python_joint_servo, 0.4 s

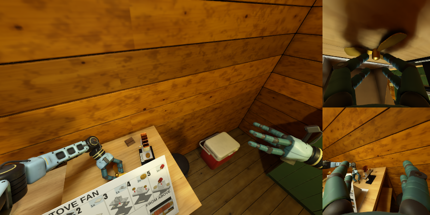R joints -15 35 38 112 -62 74 -131, 438 -327 370, 60 80 -7, 73 -58 -37, 112, tips 19 -66 131, 19 66 131, -19 66 131, -19 -66 131. L joints 47 52 -81 64 -59 76 -34, 388 267 34, -34 -62 -71, 88 -48 0, 29, tips 19 22 131, 19 -23 130, -19 -22 130, -19 22 130. Torso joints 851. Base. Camera 139 6 714, 78 5 -62, 7 -100 0
right.servo_j([-0.257, 0.605, 0.662, 1.957, -1.082, 1.283, -2.279])
right.gripper.move(0.112)
right.move_thumb(0.019, -0.066, 0.131)
right.move_index(0.019, 0.066, 0.131)
right.move_middle(-0.019, 0.066, 0.131)
right.move_ring(-0.019, -0.066, 0.131)
left.servo_j([0.821, 0.915, -1.408, 1.120, -1.026, 1.326, -0.595])
left.gripper.move(0.029)
left.move_thumb(0.019, 0.022, 0.131)
left.move_index(0.019, -0.023, 0.130)
left.move_middle(-0.019, -0.022, 0.130)
left.move_ring(-0.019, 0.022, 0.130)
torso.move(0.851)
base.move(0.000, 0.000, 0.000)

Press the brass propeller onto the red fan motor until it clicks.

left.servo_j([0.820, 0.916, -1.407, 1.121, -1.027, 1.325, -0.595])
left.gripper.move(0.030)
left.move_thumb(0.019, 0.023, 0.131)
left.move_index(0.019, -0.023, 0.131)
left.move_middle(-0.019, -0.023, 0.131)
left.move_ring(-0.019, 0.023, 0.131)
